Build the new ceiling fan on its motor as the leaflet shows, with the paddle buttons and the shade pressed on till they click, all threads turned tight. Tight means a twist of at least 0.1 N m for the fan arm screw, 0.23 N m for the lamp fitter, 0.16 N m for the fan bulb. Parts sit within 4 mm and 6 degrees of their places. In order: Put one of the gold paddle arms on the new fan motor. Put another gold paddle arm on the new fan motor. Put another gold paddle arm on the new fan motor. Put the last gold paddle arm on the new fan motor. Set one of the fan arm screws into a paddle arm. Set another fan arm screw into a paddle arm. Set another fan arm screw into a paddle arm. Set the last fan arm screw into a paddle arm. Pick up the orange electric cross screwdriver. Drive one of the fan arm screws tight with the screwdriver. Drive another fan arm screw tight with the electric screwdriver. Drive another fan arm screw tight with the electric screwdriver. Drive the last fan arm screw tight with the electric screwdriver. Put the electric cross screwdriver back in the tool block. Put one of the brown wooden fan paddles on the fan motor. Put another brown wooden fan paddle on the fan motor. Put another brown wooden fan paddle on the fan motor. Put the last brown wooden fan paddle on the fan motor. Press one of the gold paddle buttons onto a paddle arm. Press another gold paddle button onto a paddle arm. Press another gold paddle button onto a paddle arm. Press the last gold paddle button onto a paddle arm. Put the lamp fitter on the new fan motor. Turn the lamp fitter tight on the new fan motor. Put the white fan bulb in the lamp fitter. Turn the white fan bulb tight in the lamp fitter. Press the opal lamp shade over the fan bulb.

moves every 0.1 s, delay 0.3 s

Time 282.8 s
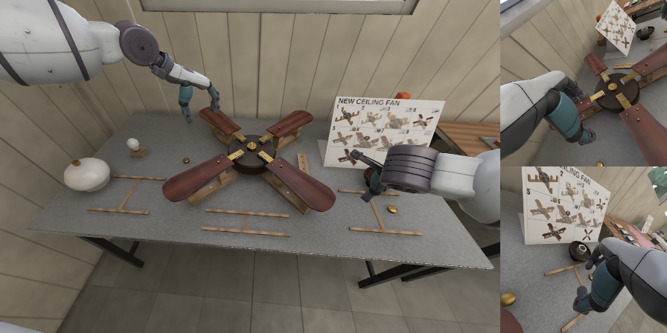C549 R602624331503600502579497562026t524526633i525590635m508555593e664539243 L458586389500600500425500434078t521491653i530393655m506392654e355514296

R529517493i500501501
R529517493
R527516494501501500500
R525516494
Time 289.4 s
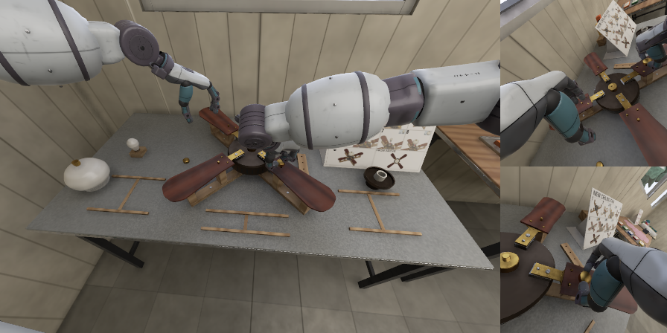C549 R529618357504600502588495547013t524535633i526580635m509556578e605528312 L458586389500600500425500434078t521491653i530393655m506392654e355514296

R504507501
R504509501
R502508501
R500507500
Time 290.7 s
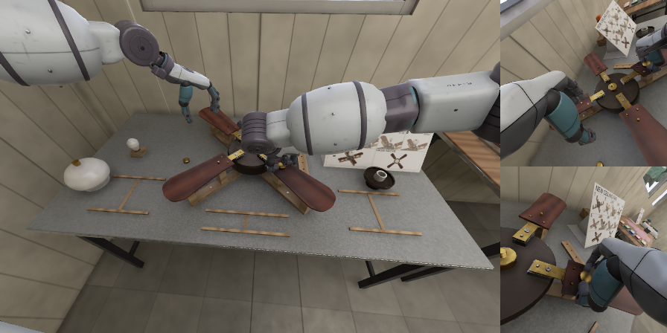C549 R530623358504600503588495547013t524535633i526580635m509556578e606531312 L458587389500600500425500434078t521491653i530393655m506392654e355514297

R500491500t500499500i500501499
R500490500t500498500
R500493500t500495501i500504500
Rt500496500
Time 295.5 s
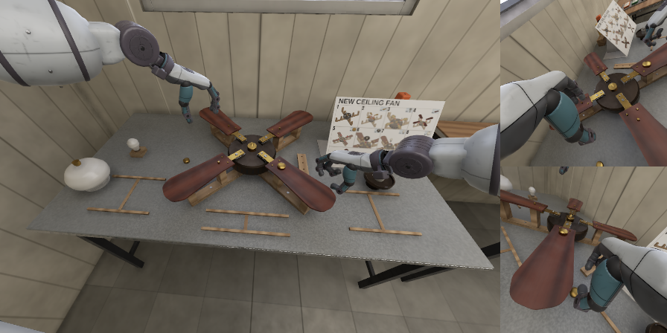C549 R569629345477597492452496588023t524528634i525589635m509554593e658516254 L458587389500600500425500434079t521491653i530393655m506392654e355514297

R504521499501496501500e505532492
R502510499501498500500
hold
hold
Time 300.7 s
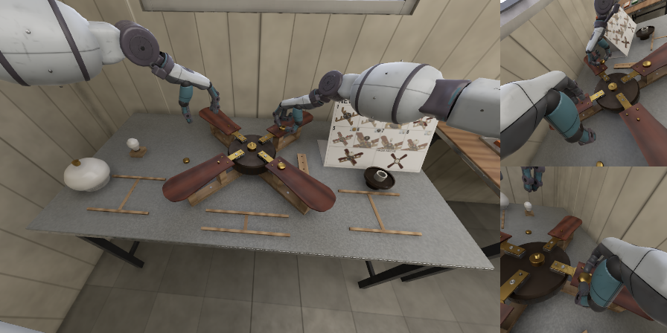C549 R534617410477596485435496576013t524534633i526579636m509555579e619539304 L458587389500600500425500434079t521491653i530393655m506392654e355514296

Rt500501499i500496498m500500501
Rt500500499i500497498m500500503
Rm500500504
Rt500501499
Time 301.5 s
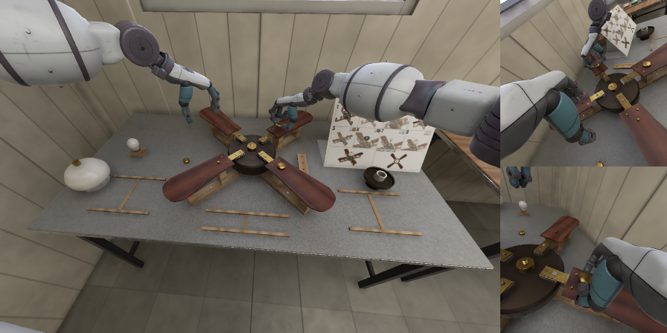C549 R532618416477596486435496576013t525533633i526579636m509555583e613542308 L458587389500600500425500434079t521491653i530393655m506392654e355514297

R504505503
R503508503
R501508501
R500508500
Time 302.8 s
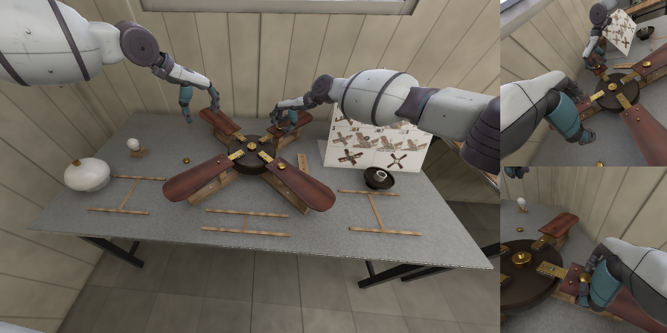C549 R533623417477596486435496576013t525534633i526579635m509554585e612545308 L458587389500600500425500434079t521491653i530393655m506392654e355514297

R500491500500499500500t500498500i500501500
R500490500t500497500i499504500m500500502e500492500
Rt500497500i499506500m500500505
R500498500m500500506
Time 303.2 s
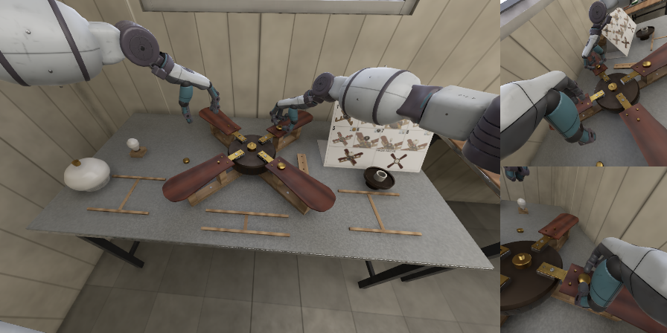C549 R533621417477596486435496576014t525533633i526580635m509554585e613544308 L458587389500600500425500434079t521491653i530393655m506392654e355514296

Rt499500500m500500505
Rt500501500m500500503
Rt500502500i500498500m500500502
R500498500502500498500t500505500i501495500
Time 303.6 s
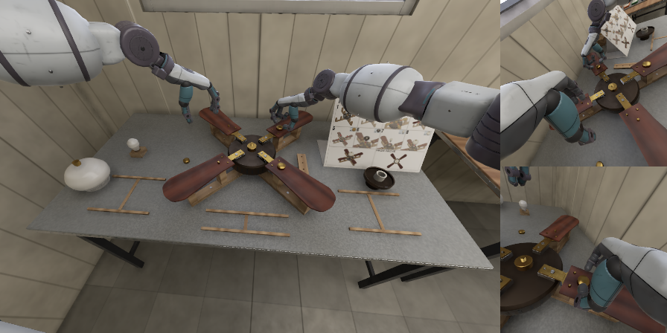C549 R533619417478596486435496576020t524529633i525586636m509554590e613543308 L458587389500600500425500434079t521491653i530393655m506392654e355514297

R499497499504500496500i501495500
R499496499504500495500i501495500
R500498499504501495500t500502500i500495500
R499498500504500495500i500495500
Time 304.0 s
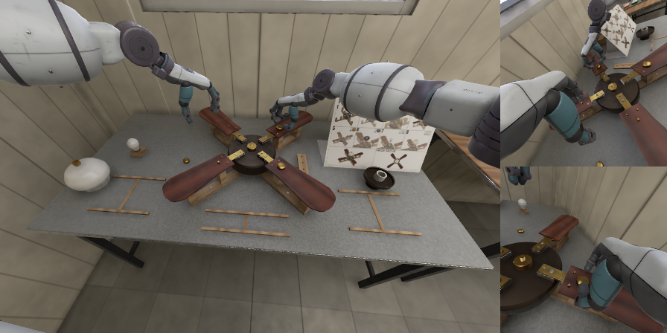C549 R533618417479597488435495576015t524533633i526583636m509554593e613542308 L458587389500600500425500434079t521491653i530393655m506392654e355514296

R500499499504500495500t500502500i501495500
R499500499504500495500t500503500i501495500
R500501500504500495500t500504500i501495500
R499505499503500497500i500495500
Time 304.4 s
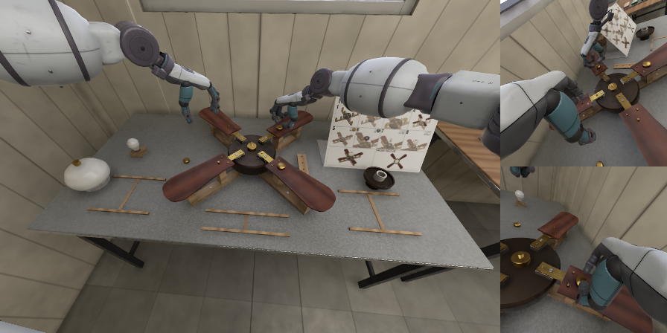C549 R533618417487599494435496576009t524536633i526577636m509554593e614537307 L458587389500600500425500434079t521491653i530393655m506392654e355514297

R499506500t500504500i500495500
R500508500t500504500i500495500
R500509500t500505500i501495500
R501510500t500505500e498503502
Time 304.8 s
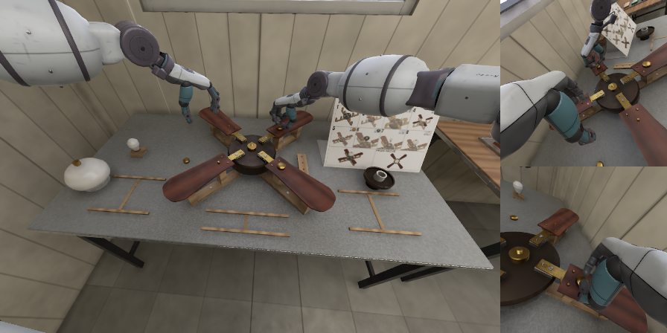C549 R534619417492600499435495576002t524540633i527570636m509554593e614533307 L458587389500600500425500434079t521491653i530393655m506392654e355514297

R500511500
R500511500t500504500
hold
hold
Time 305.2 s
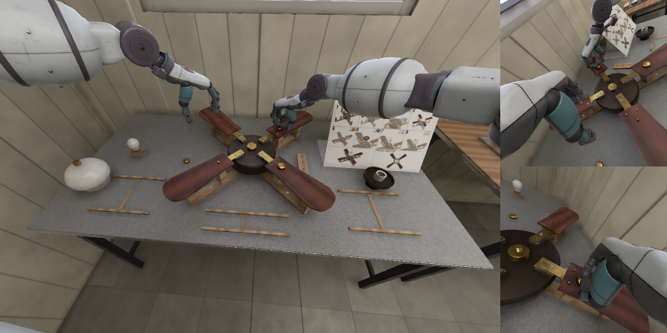C548 R534620418491600500435495576000t524544633i528565635m509554593e613533308 L458586389500600500425500434079t521491653i530393655m506392654e355514297

Rt501504501 Lt500501500i500499500m500501500
Lt500506501i498493501m500514497
Rt501504501 Lt500513500i495485500m501541476
Lt500518499i493486499m502548454
Rt500503501 Lt500516498i494487497m502533451
hold
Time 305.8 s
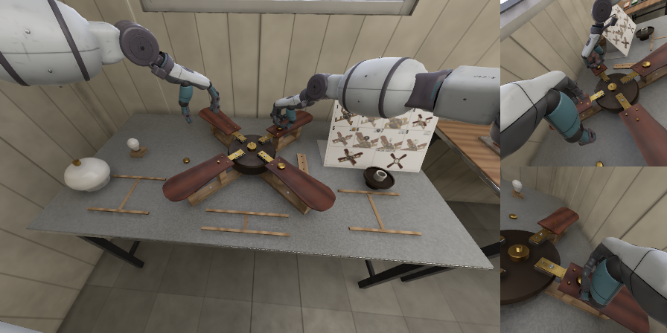C548 R534620418491600500435495576000t524546632i528565635m509554593e613533308 L458586389500600500425500434080t521493654i529390655m506396654e355514297

Rt500503501 Lm501503488
Lm501501493
Li500499500m500500495
Rt501502499i500497499
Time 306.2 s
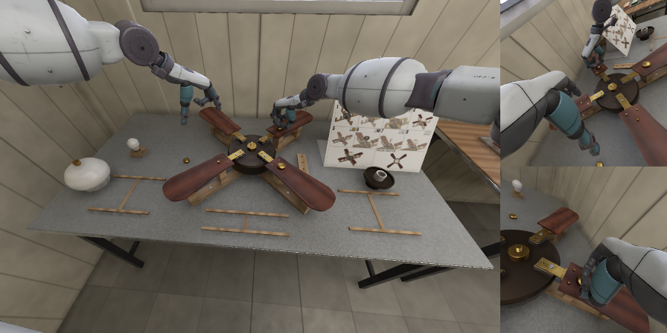C548 R534620418491600500435495576000t524548632i528565635m509554593e613533308 L458586389500600500425500434084t521513652i522372653m508445600e355514297

Rt502509496i502490495m500500497
Rt503515492i503485491m500499496
Rt503517491i502484490m500500496
Rm500500496
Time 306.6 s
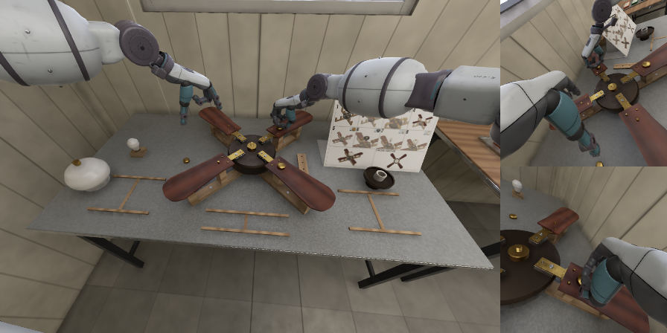C548 R534620418491600500435495576000t524549632i528565635m509554593e613533308 L458586389500600500425500434086t521514652i522370653m508446593e355514297

R500508500t504516492m500500497 L500501501t500494501i500508502
R500501500t503509495i501492494m500499499 L496506497500499500500t500491501i500511502
R500492500t502495502i499507500m500500504 L491511493499497500500t500489501i500513501
R501481499t501485503i497517501m500500503 L487515488499496499500t500490500i500511500
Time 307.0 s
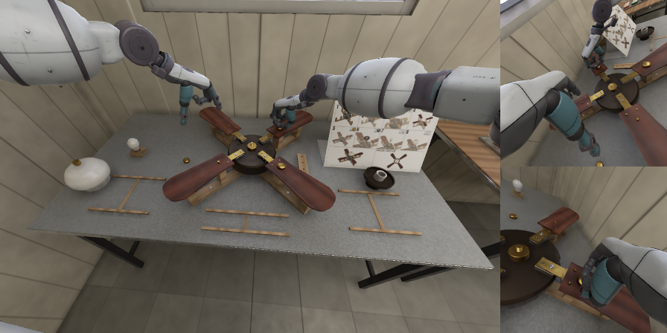C548 R534620417491600500435495576000t523550631i529563633m509554588e613533308 L458586389500600500425500434086t521514652i522370653m508446593e355514297

R501471496t501483504i498517502m500500503e504480496 L485517483499496498500t500490500i500510500e485506482
R505468482500500499500i498513501m500500503 L481520479500495498500t500489500i500510500e483510479
R509465467500500498500t500495500i499506501m500501503 L479523478499494498500t500490500i500510495
R514468455500500497500 L478526476499494498500t500490495i501510489e480523474
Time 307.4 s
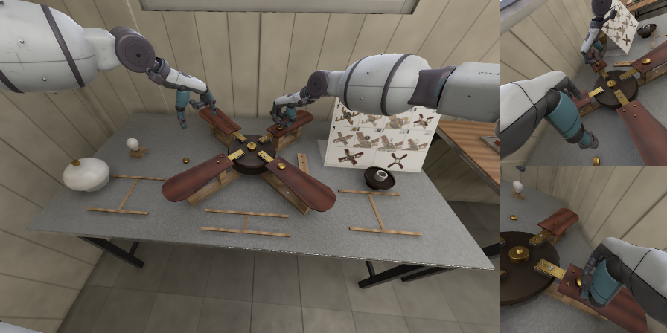C549 R534616416492600499435495576000t524545632i527571634m509553589e614531306 L454590385501600499427500431065t522501653i522386655m508446593e352516293

R515470450500500497500 L478526476499494498500t501489487i502509484e480525472
R516473447499500497500 L478526476499494498500t502490484i502508486e481523471
R515472447499499497500 L478526477499493498500t502494487i501503492
R514475451499499498500e525474464 L477527476499493498500t501495492i501504497
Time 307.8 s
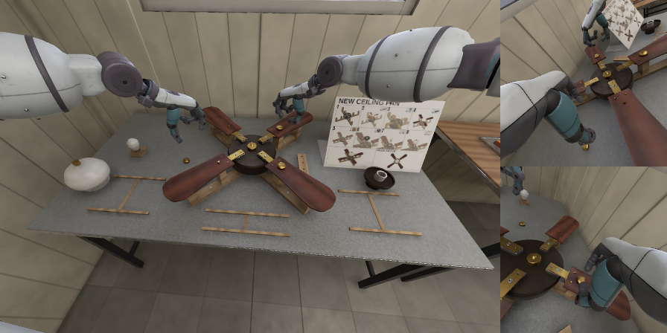C549 R538603405494600500435496576015t524533634i525584635m509554592e623516299 L446599376504600499433502426044t522488652i522401649m508446593e344522283

R513479456499500498500e522479466 L477527476499494498500t500495496
R510484467e519493474 L478526477499494498500i500503500
R507490478e516506483 L478528478499494499500
R504496490498500499500e510509492 L479530479499494499500t500502501i500501500
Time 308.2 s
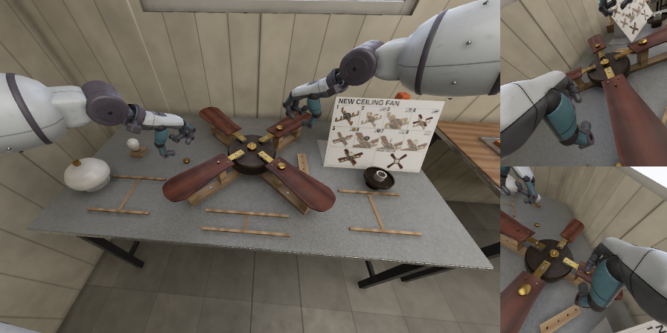C549 R544592383498600501435498576016t524533634i525584636m509554593e635502283 L437611366507600498441503419029t524477635i525408635m508446593e336532270

R502499498 L480530480499494498500t501498499i501504499m501500498
L480531479499494498500t501500500i500501500m500500499
L480531480500495498500t500499500i500499501
L483530482500496498500m500500501
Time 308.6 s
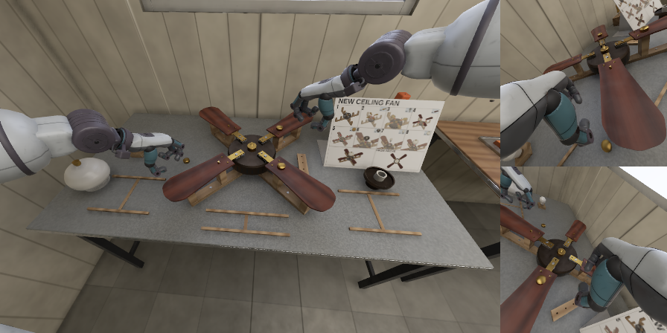C549 R548586372499600501435499576016t524533634i525584636m509554593e642502275 L427622356510599498449503414025t524474633i525411635m508446593e331538257

L486528485500496499500i500499500
L489525488500496500500
L491522491500497500500
L494518494
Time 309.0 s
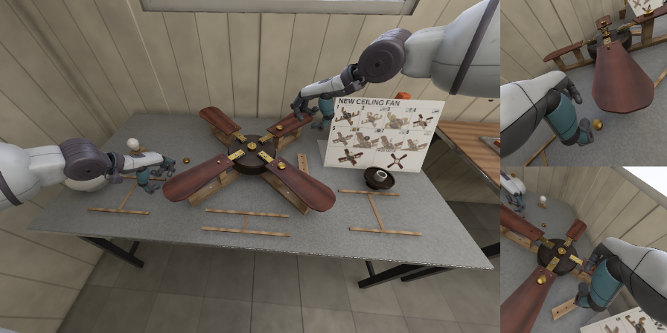C549 R548586372500600500435500576016t524533634i525584636m509554593e642502275 L420635348513599498455504411024t524473634i525412636m508446592e329542247

L496514496499499499500
L498508498
L500503499500500500500
L501500500
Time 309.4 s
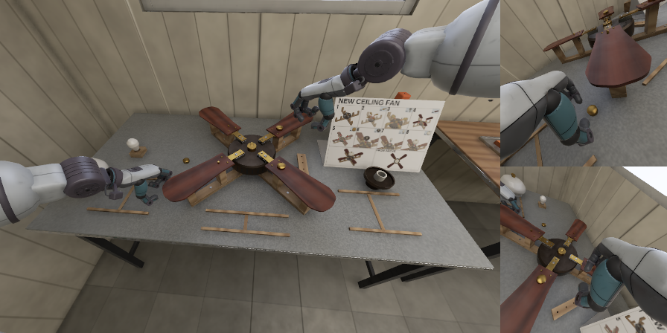C549 R548586372500600500435500576016t524533634i525584636m509554593e642502275 L416645343514599499459504409024t524473634i525412635m509446593e328542244

hold
hold
hold
L509504504
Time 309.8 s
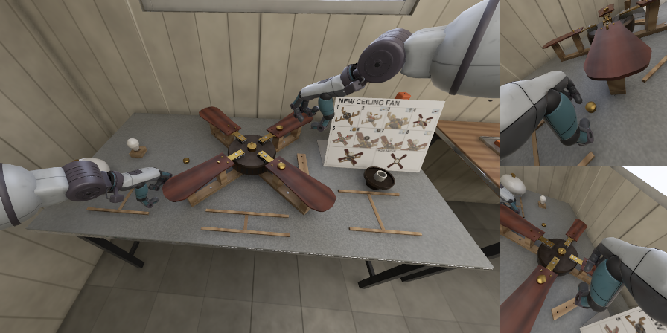C549 R548586372500600500435500576016t524533634i525584636m509554593e642502275 L415647343514599498460504409024t524473634i525412635m509446593e328542244

L518509508
L517515508
L510518505e506503519
L504515501
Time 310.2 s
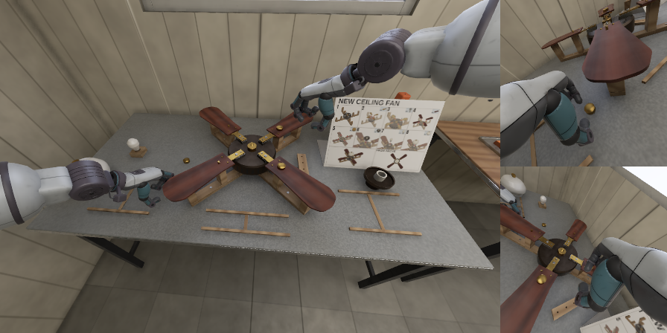C548 R548586372500600500435500576016t524533634i525584636m509554593e642502275 L418648344515599498460504409024t524473634i525412635m509446593e329542247

L500510499
L500504500
hold
L500501500
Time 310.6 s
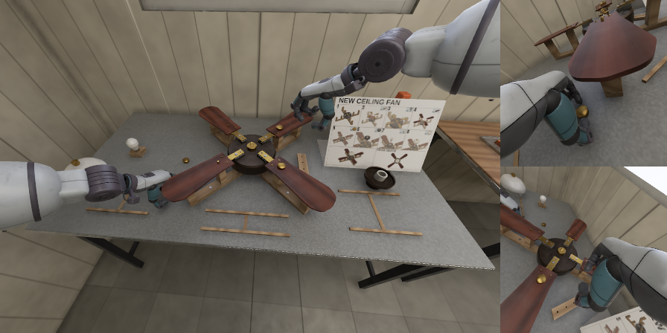C549 R548586372500600500435500576016t524533634i525584636m509554593e642502274 L422654345514599498460504409024t524473634i525412635m509446593e331542255

hold
hold
hold
Lt500496500i500503500
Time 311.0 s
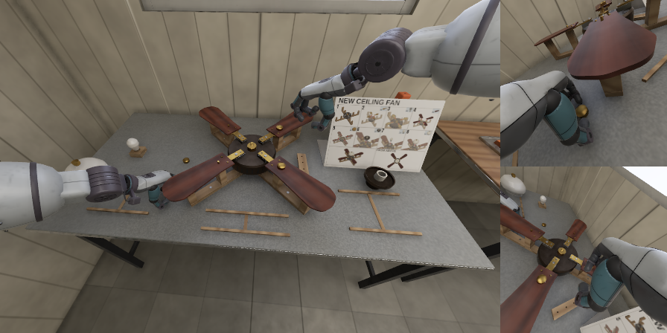C549 R548586372500600500435500576016t524533634i525584636m509554593e642502275 L422655345514599498459504409024t524472633i525412635m509446593e331543256

Lt500495500i500505500
hold
Lt500497500i500505500
Li500505500
Lt500498500i501505500
Lt500501500i500501500
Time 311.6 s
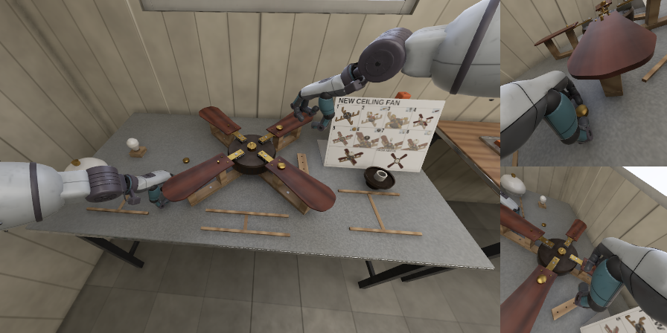C549 R548586372500600500435500576016t524533634i525584636m509554593e642502275 L422655345514599498460504409018t524469633i525416635m509446593e331543256

Lt500500499i500501499m500500499
Lt500498499i500503498m500500496
Lt501496499i501504498
L500493500i501505499m500500496
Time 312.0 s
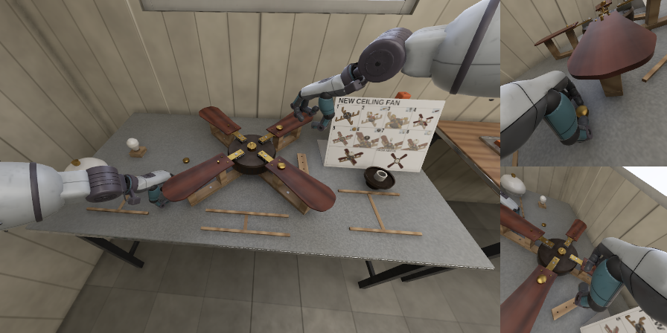C549 R548586372500600500435500576016t524533634i525584636m509554593e642502275 L422655345514599498460504409015t524468633i526420636m509446593e331543256

L500480500t500496499m500500496
L500464500m500500496
L500449500m500500496
L502440500500499500500i501505498m500500496
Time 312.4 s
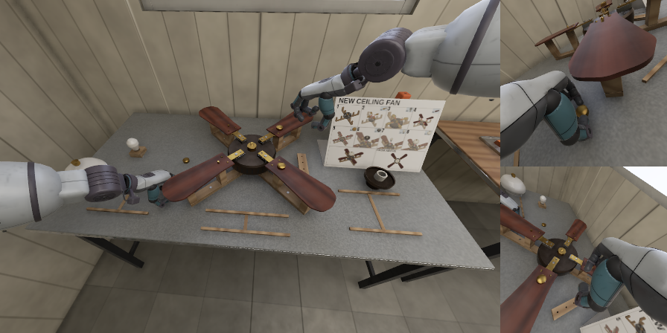C549 R548586372500600500435500576016t524533634i525584636m509554593e642502274 L422653345514599498460504409013t525466633i526420635m509446588e331542255

L506437501500497500500
L514449503499492500500m500500496
L524471507499485500500
L531486511499480500500
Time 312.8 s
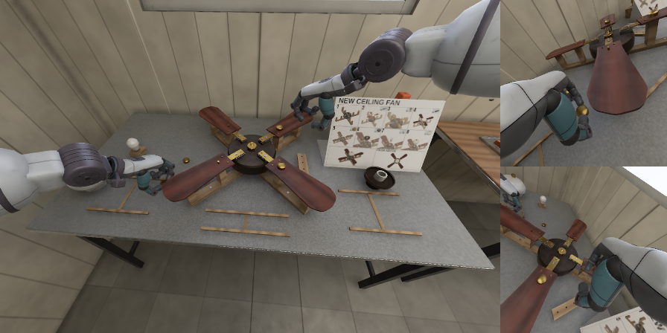C549 R548586372500600500435500576016t524533634i525584636m509554593e642502275 L422631346514599499461505408012t524465633i526420635m509446583e329541245

L536492513500477501500m500499499
L542495515500473501500
L546496515501470501500
L546497515501470501500
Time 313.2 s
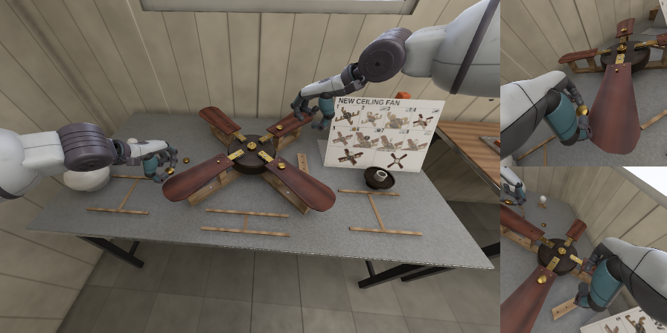C549 R548586372500600500435500576016t524533634i525584636m509554593e642502275 L432618349515599501483503401012t524465633i527420635m509445579e330540251

L545497515501472501500e550497582
L544499514500472501500e559498580
L545499514500472502500e565501576
L541503512500475502500e564506564
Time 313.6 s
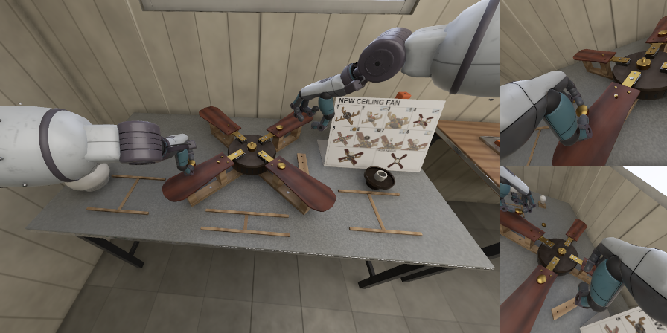C549 R548586372500600500435500576016t524533634i525584636m509554593e642502275 L451617355513599507526504403013t524465633i527420635m509445579e342538281

L532506510501481502500e552507546
L519507506501488501500
L508503502500494501500
hold
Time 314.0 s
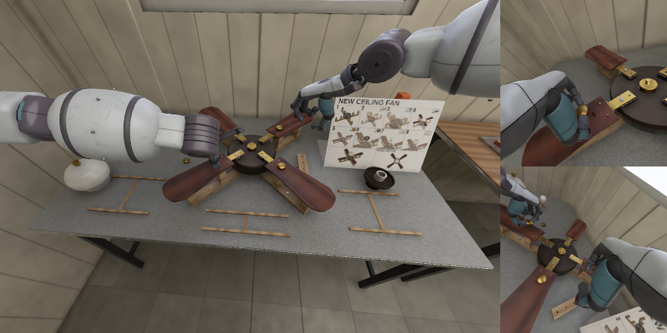C549 R547587372500600500435500576016t524533634i525584636m509554593e642502275 L467617361509599511560504420013t524465633i527420635m509445579e366539311

hold
hold
hold
hold
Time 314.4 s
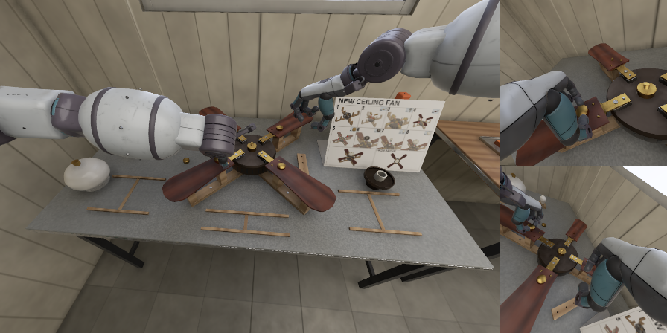C549 R548586372500600500435500576016t524533634i525584636m509554593e642502275 L471619362507599512566505425013t524465633i527420635m509445579e375541318

L499503502499500499500
L498506504498500498500
L498507503498500498500
L499507501
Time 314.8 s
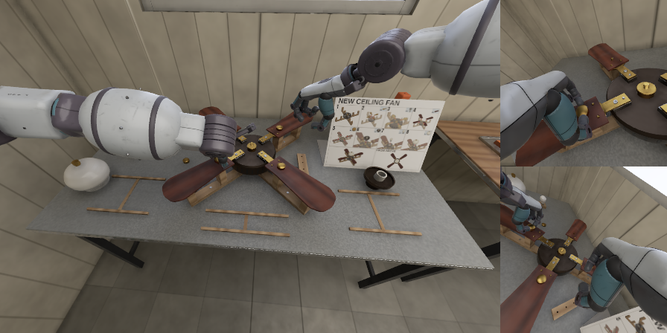C549 R548586372500600500435500576016t524533634i525584636m509554593e642502275 L471619362507599512566504425013t524465633i527421635m509445579e375541318

L501508500t501496499i500506499
L500509500
L500507501
hold
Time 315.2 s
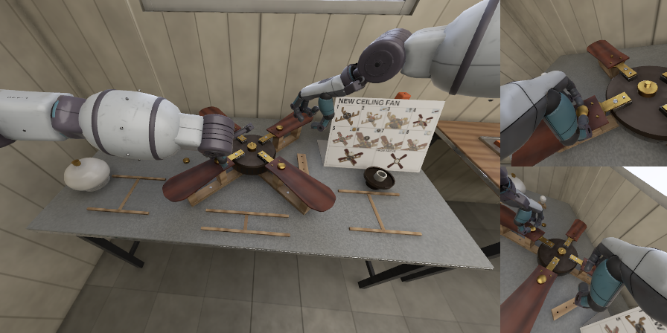C549 R548586372500600500435500576016t524533634i525584636m509554593e642502275 L470621363509599510566501425012t524465633i527421635m509445579e374542318

hold
L500503500t500498500i500503499
L500502500t499500500i500501500
L500499501t500501500i500499500
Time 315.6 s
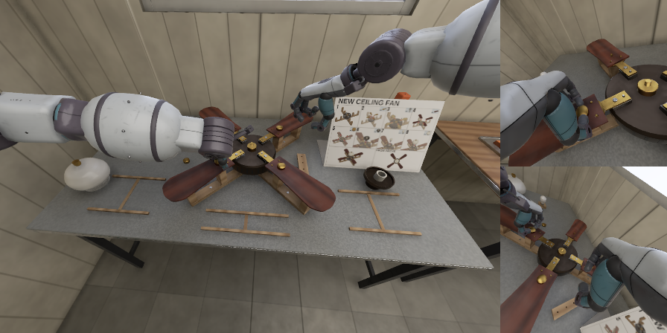C548 R548586372500600500435500576016t524533634i525584636m509554593e642502275 L470623364510599510566501425012t524465633i526421636m509445579e374543318

L500496500
L500493500t501502500i500499500
L500492500t500502500i500499500e499493500
Lt500505500i499494499m500501505
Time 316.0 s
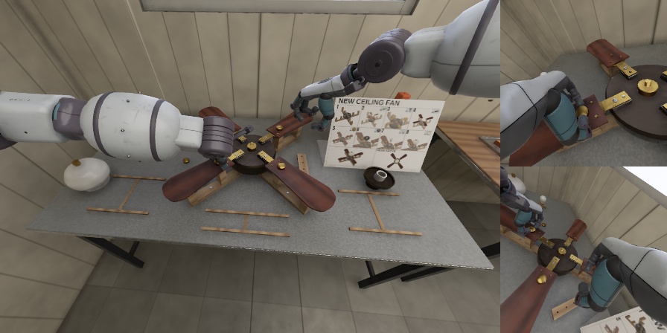C549 R548586372500600500435500576016t524533634i525584636m509554593e642502275 L470622363510599510566501425013t524466633i526420636m509445579e374543317

L501498500m500502509
Lt500501500m500502509
Lm500500508
Li500502500m500499506
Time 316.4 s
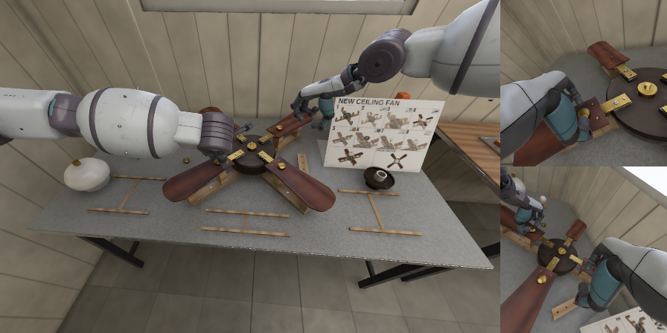C549 R548586372500600500435500576016t524533634i525584636m509554593e642502275 L470620363509599510566501425019t524470633i525416635m509446582e373541317

L500498500499500501500t500496500i501505500
L500497499t500495500
L500498499498500501500i501505500
L500499499498500502500i500505500
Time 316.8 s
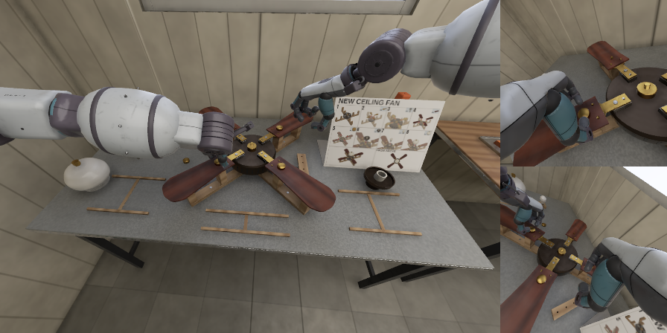C549 R548586372500600500435500576016t524533634i525584636m509554593e642502275 L470620363509599510566501425019t524470633i525415635m509446592e374541317

Lt500498500i500505500
L501500500499500502500t500498500i500505500
L500501499498500502500t500497500i501505500
L500502499498500502500t500497500i501505500
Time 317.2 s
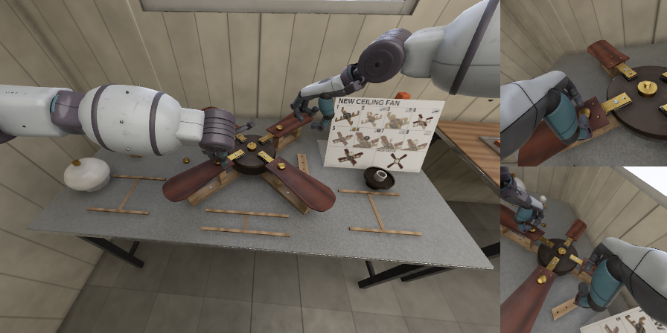C549 R548586372500600500435500576016t524533634i525584636m509554593e642502275 L470619363507599508566501425011t524465633i526422635m509446593e375540318

L500504500t500497500i501505500
L500506500t500496500i500505500
L500508500t500496500i500505500
L500510500t500496500i500504500
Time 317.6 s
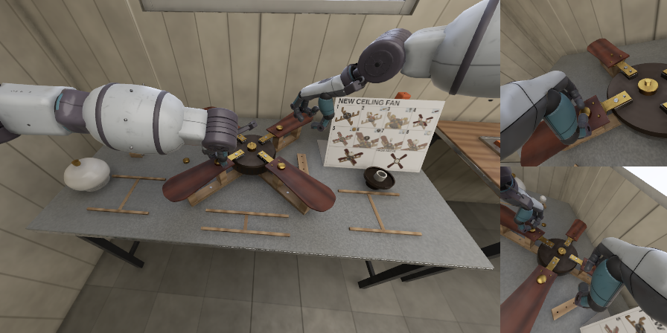C549 R548586372500600500435500576016t524533634i525584636m509554593e642502275 L470619363504600505566501425004t524461633i527428635m509446593e376540319

L501512499t500496500i500503501
L501513499t500496500
Lt500496501
Lt500496501
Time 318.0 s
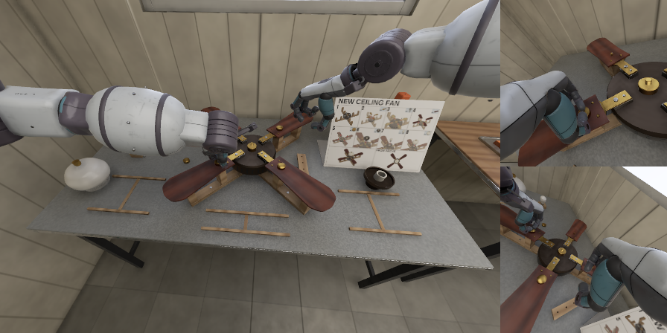C548 R548586372500600500435500576016t524533634i525584636m509554593e642502275 L470621363505600506566502425000t524458633i528433634m509446593e376542320

hold
L500513500t500496500
hold
Li500499501
L500512500t501500500i499494501
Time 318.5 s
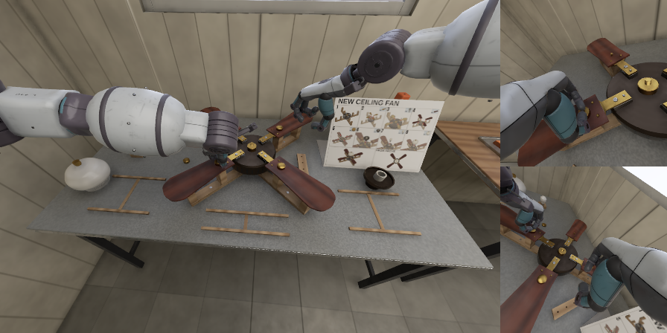C548 R548586372500600500435500576016t524533634i525584636m509554593e642502275 L470621363505600506566502425000t524457633i528433634m509446593e376542320

L500504500t501504501i499489502e501497501
L499494501t501509502i498485502e499492500
L498482502499501500500t500515503i497481502e495489497
L494475503500503500500t500512501i498487500e490487493
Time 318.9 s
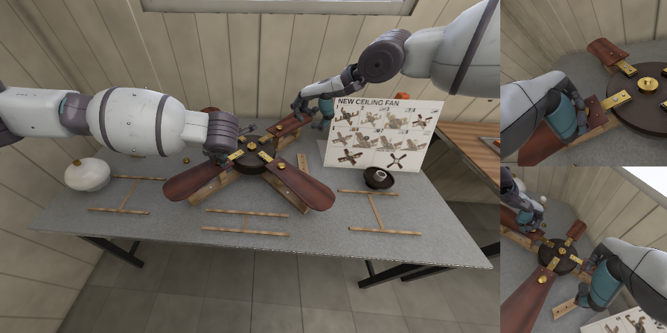C548 R548586372500600500435500576016t524533634i525584636m509554593e642502275 L471621363505600506566502425000t524456632i528431633m509446593e376542320

L477484511500511501500t500508499i499494500e473487479
L460500520499519502500i500499500e457494464
L449513527500524501500i500501500e450502453
L445521529500525501500e451504450
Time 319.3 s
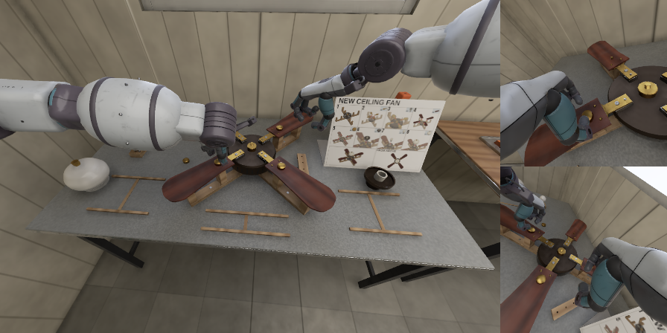C549 R547586372500600500435500576016t524533634i525584636m509554593e642502274 L469615363505600505564501423020t524469634i525412635m509446593e374537318

L446528529501525501500e459507453
L450530528502524501500e467509458
L453537524501522501500e475509466
L456541523501521500500e483509475
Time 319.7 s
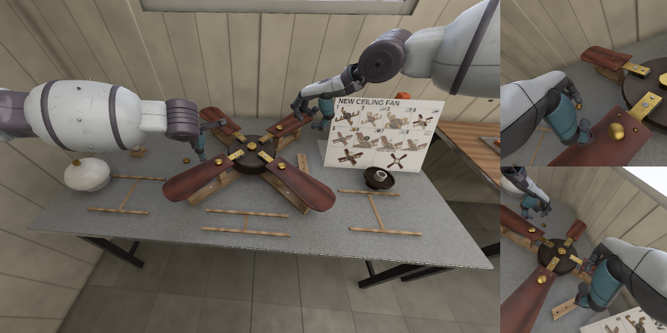C549 R548586372500600500435500576016t524533634i525584636m509554593e642502275 L450619373502600503537502407024t524472633i525411635m509446593e356537301

L459543521502519500500e488508482
L464538519502516500500
L474528514502512500500
L483519509502508500500
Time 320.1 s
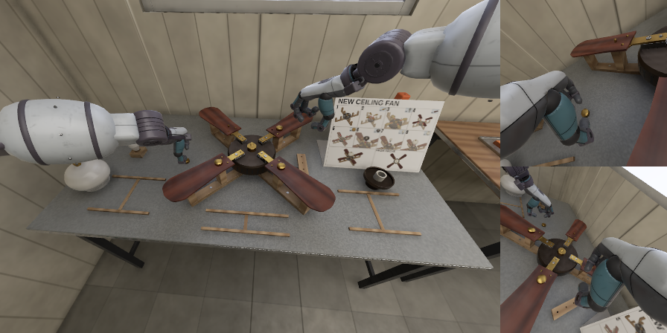C549 R548587372500600500435500576016t524533634i525584636m509554593e642502275 L430634384500600502504502400024t524472633i525411635m509446593e346540288

L491510504
hold
hold
hold
